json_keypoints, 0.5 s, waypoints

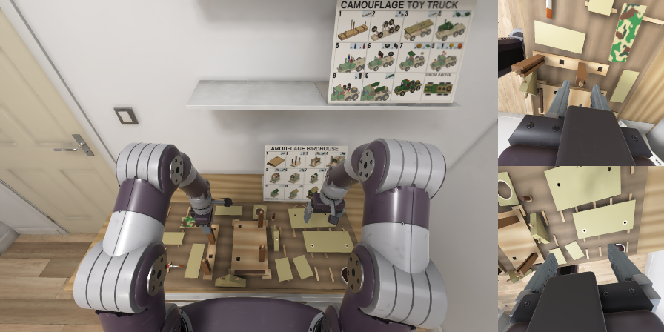R 421 -258 221, 0 0 -100, 0 -100 0, 94. L 415 168 167, 0 0 -100, 100 1 0, 40. Base. Camera 25 1 861, 73 1 -69, 2 -100 0
{"right": {"points": [420.4, -258.2, 340.6, 420.6, -201.3, 220.6, 420.6, -315.3, 220.7]}, "left": {"points": [415.1, 167.8, 287.3, 445.5, 168.2, 167.4, 385.2, 167.6, 167.3]}, "base": [0.0, 0.0, 0.000]}

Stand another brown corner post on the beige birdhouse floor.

{"right": {"points": [420.3, -258.3, 340.6, 420.6, -201.3, 220.6, 420.6, -315.3, 220.6]}, "left": {"points": [415.7, 169.0, 240.2, 445.8, 169.1, 120.2, 385.5, 169.0, 120.3]}, "base": [-0.1, 0.0, 0.000]}
